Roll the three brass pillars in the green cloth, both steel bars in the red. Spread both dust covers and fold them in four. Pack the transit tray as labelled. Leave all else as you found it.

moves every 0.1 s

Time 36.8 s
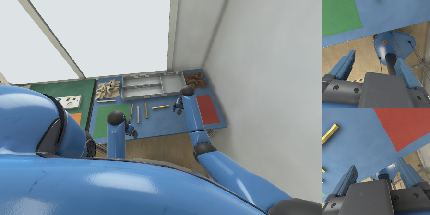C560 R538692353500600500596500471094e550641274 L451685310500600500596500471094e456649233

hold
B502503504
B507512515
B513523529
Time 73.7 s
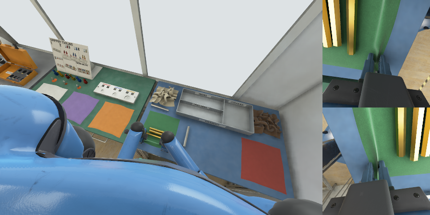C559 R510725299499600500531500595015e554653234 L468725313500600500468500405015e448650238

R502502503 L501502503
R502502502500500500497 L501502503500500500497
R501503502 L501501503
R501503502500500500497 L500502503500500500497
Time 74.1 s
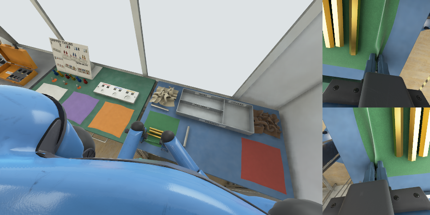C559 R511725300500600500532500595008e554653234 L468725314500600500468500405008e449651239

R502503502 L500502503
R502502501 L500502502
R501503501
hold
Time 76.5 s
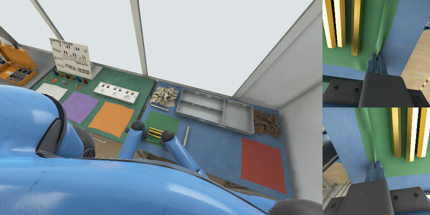C559 R511725301500600500532500595002e554653235 L469725315500600500468500405002e449651239

L500503500
hold
hold
L500502500
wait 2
R501502500 L500503500
hold
R501503500
L500502500
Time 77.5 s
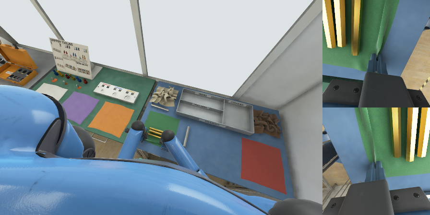C559 R511725301500600500532500595002e554653235 L469725315500600500468500405002e449651240

hold
hold
L500503500
hold
hold
L500502500
hold
hold
L500503500
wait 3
L500502500
R501502500
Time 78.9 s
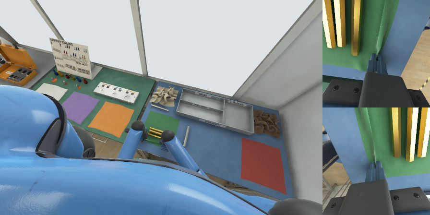C559 R511725301500600500532500595002e554653235 L469725315500600500468500405002e449651239

hold
R501503500 L500503500
hold
hold
L500502500
hold
hold
L500503500
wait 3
R501501500 L500501501
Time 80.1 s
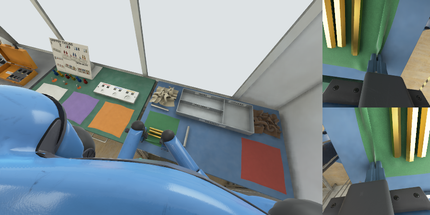C559 R511725301500600500532500595002e554653235 L469725315500600500468500405002e449651240

R502498501 L500498502
R502494502 L501494503
R502490503 L501490503
R502489505 L502489504
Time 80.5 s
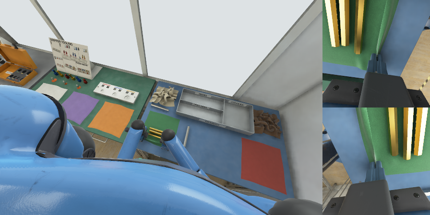C560 R512722302500600500532500595002e554653234 L469722316500600500468500405002e449651239

R502489506499500500500 L502489506499500501500
R502490507497500501500 L502491508497500501500
R503492509496500501500 L503492510496500501500
R503494510495500501500 L503494510495500502500
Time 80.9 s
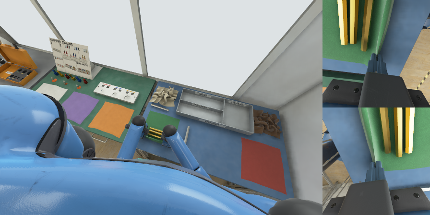C559 R513718305499600496532504595002e553653238 L470718319499600496468496405002e450652245

R503495510494500502500 L503495510494500502500
R503496510493500502500 L503496510493500502500
R503497509493500502500 L503497509493500502500
R503498507495500502500 L502498507495500502500
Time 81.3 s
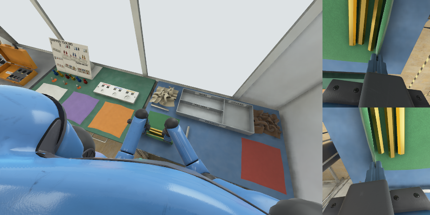C560 R514716309496599486531514594002e550652245 L471716323496599486468486406002e453653254

R502498504497500501500 L501499504497500501500
L501499501
R500500500
hold
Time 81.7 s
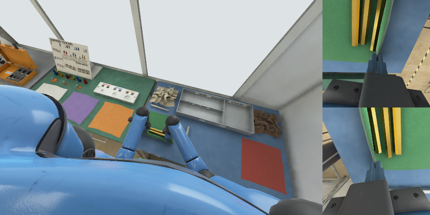C560 R514716310495598484531517593002e550651247 L472716324495598484468483407002e453653257

hold
hold
hold
L500501501
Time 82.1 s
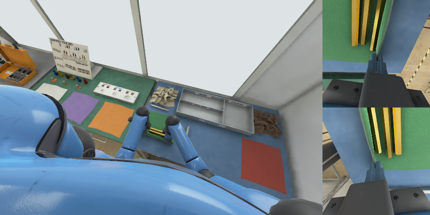C560 R514716310495599484531517593002e549651247 L472716324495599484468483407002e453653257

hold
hold
hold
R500500501499500501500 L500500501499500501500
R501500503498500501500 L501500502498500501500
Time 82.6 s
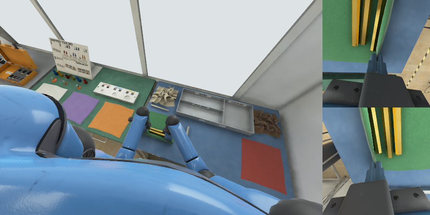C559 R514716311494598483531518593002e549651247 L472716325494598483469482407002e454653258

R502501505496500501500 L502501504496500501500
R502501506495500502500 L502502506494500502500
R502501508494500502500 L502501508494500503500
R502501508493500502500 L502501508494500503500
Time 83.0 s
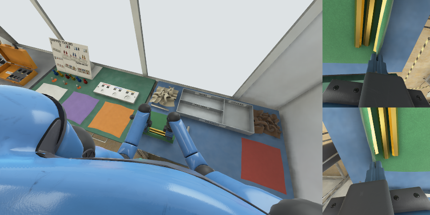C560 R515716313492597476531525592002e548650253 L473717327491597476469474408002e456653265

R502501508493500502500 L502501508493500502500
R503501508494500502500 L503501508493500502500
R503501508494500502500 L503501508493500502500
R503502507493500502500 L503501508494500502500
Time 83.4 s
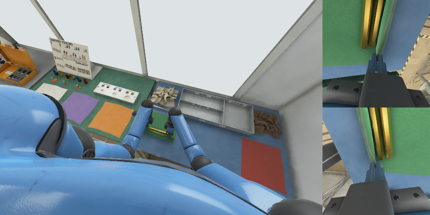C560 R516717317489594466530535589002e547647262 L474717331488593466470464412002e459652275

R503502508493500503500 L502501508494500502500
R502502508493500503500 L502502508493500503500
R502501508494500502500 L503502508493500503500
R502501507495500502500 L503501507494500502500
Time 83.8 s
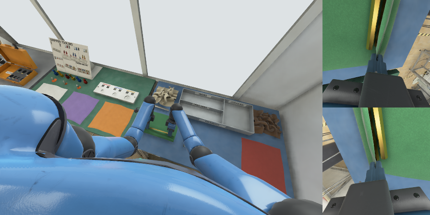C560 R517718320485589457528546584002e546642272 L475718334485589456472454416002e462650285

R502501505496500501500 L502500504496500501500
R502500502497500501500 L501500502498500501500
R501499501 L500500501
hold
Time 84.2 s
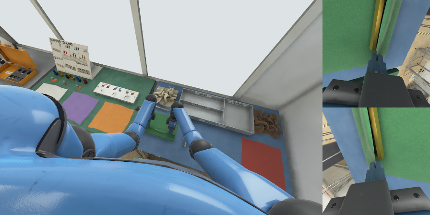C560 R518718321484586452527550582002e546639277 L476718336483586452473450418002e463648289

hold
hold
hold
hold
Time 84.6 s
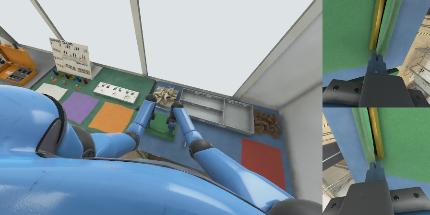C560 R518718322484587453527550582002e546639277 L476718336483587453473450418002e463648289

hold
hold
hold
hold
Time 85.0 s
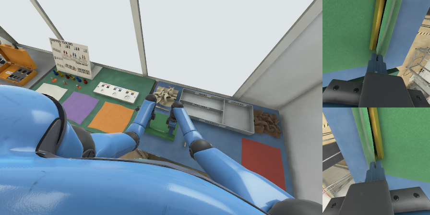C560 R518718322484587453527550582002e546639277 L476718336483587453473450418002e463648289

hold
hold
hold
hold
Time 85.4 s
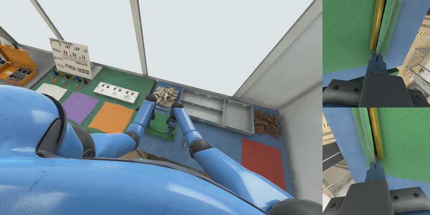C560 R518718322484587453527550582002e546639277 L476718336483587453473450418002e463648289

hold
hold
hold
hold
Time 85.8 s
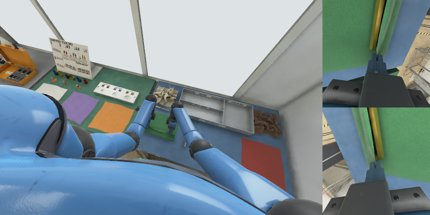C560 R518718322484587453527550582002e546639277 L476718336483587453473450418002e463648289

hold
hold
hold
hold
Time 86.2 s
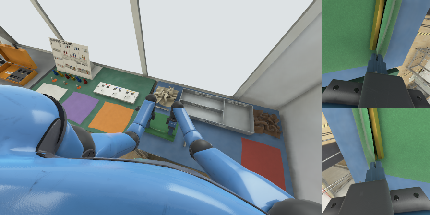C560 R518718322484587453527550582002e546639277 L476718336483587453473450418002e463648289

hold
hold
hold
hold
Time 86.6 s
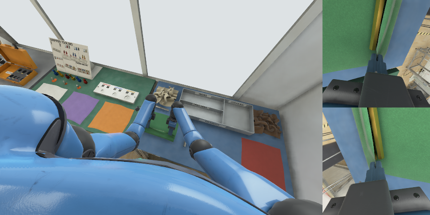C560 R518718322484587453527550582002e546639277 L476718336483587453473450418002e463648289

hold
hold
R500500500 L500500500
R500501501 L500501501
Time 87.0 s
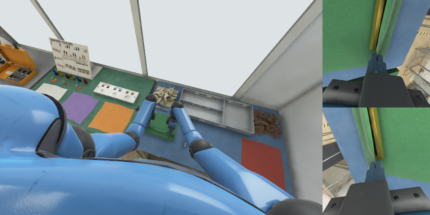C560 R518718322484587453527550582002e546639277 L476718336483587453473450418002e463648289

R501501503 L501501503
R502502504 L501501504
R502502505 L502502505
R501501505500500500506 L502502505500500500506
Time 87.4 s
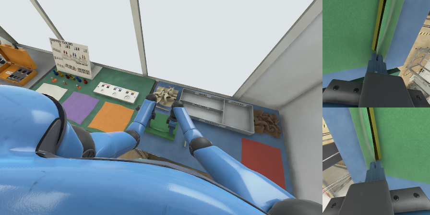C560 R519719323484586453527550582002e545637280 L476719338483586453473450418002e464647291

R501501505 L502502505
R502501505 L501502504
R502501504 L501501505
R502501505501500499507 L502501506501500499506
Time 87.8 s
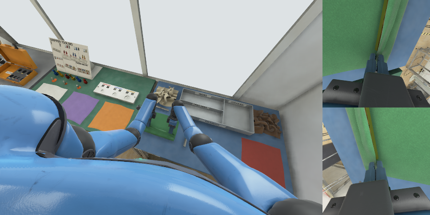C560 R519720325483586452527550582006e545635283 L477720340483586453473450418007e464646294

R502501507502500499500 L503500507
R503500508502500499505 L502500507502500499504
R503499509504500499500 L503498508504500499500
R503496510506500498505 L503496509506500498506
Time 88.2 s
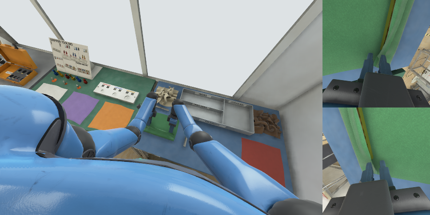C560 R520720329485588456528547584018e545634284 L478720343485588456472453416017e465646295

R504493509509500497500 L503493510509500497500
R504490510512500496507 L504490510512500496507
R503489509513500496500 L504488510513500496500
R503489509512500496500 L503489509512500496500
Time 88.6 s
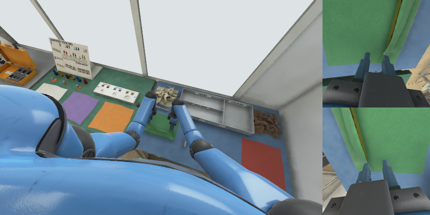C560 R522716334490595471530531590030e546640275 L480716348490595471470469410030e463648289

R502492507509500497500 L502492507509500497500
R501495505505500498500 L501496505505500498500
R501498502502500499500 L501498503503500499500
hold
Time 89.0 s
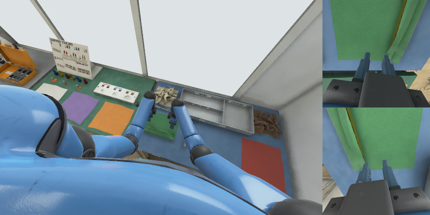C559 R523713336493598480531521593030e547642271 L480714350493598480469479407030e462650285

hold
R500500500
hold
hold
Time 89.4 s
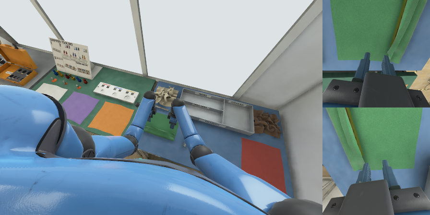C559 R523714336493598480531521593030e547642271 L480714350493598480469479407030e462650285

R498500498501500499500 L500500497
R495500494502500499492 L500500493501500500492
R492500489503500499500 L501500487503500499500
R488500485505500499483 L501501481505500498483
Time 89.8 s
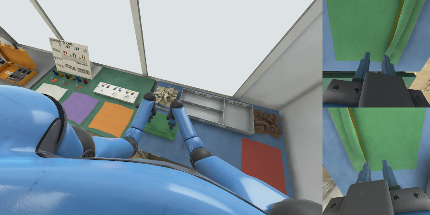C560 R521714333494598483531518593025e546644267 L480714347494598482469481407030e461651280

R484501481506500498500 L501501475506500498500
R482502478507500498495 L501501472507500498477
R482502479507500498500 L501502472507500497500
R483502480507500498494 L501502473507500497495
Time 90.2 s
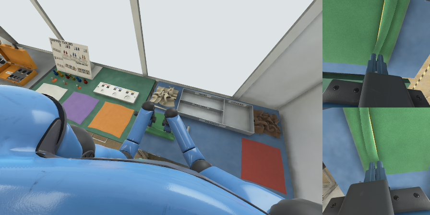C559 R513714325497600493532508595005e546649256 L481714336497600493468492406004e456653265

R485504483505500498500 L501504478506500498500
R489506487504500499500 L501506483504500499500
R493507493503500499500 L501508490502500499500
R497508497 L501508496
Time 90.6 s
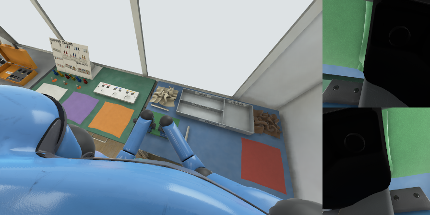C559 R508717319500600500532500595000e547651249 L481717328499600499468499405000e452653255

R499507499 L501506499
R500504500 L500504499
R500501500
hold
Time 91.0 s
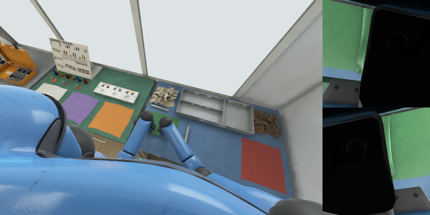C560 R508719319500600500532500595000e546651249 L481719327500600499468499405000e452653254

hold
hold
R500500500
R500501500 L500501501
